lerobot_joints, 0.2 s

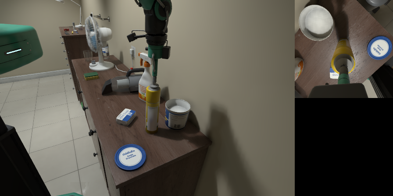R joints -50 48 16 73 0 43 49, 390 390 208, 0 0 -100, 1 -100 0, 0. Torso joints 902. Camera 525 -135 497, -25 82 -52, 95 30 2
{"j1.pos": -49.6, "j2.pos": 47.7, "j3.pos": 16.2, "j4.pos": 73.2, "j5.pos": 0.2, "j6.pos": 42.7, "j7.pos": 49.0, "grip.pos": 0, "t1.pos": 902.2}

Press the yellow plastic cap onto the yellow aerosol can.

{"j1.pos": -49.4, "j2.pos": 49.5, "j3.pos": 16.8, "j4.pos": 72.8, "j5.pos": 0.4, "j6.pos": 42.5, "j7.pos": 48.7, "grip.pos": 0, "t1.pos": 900.8}
